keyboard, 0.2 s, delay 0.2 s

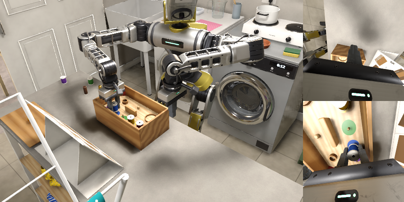R -207 752 976, 0 100 0, -69 0 -72, 29. L 50 650 793, 0 100 0, -69 0 -72, 0. Base. Camera 852, -3 59 80, 100 5 0

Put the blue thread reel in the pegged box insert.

R> f3 x6
